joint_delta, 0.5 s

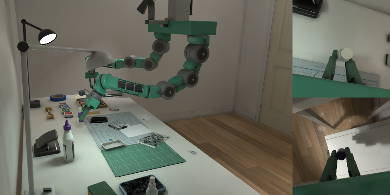R joints 43 32 47 16 142 130 1, 456 -615 755, -1 22 -98, 100 0 -1, 23. L joints 2 21 34 54 156 85 154, 725 255 807, 60 1 -80, 0 -100 -1, 23. Torso joints 230. Base. Camera 936 1583 1298, -39 -88 -27, -91 41 2

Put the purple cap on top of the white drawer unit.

R510531418510540429528491 L492518468486494426585491
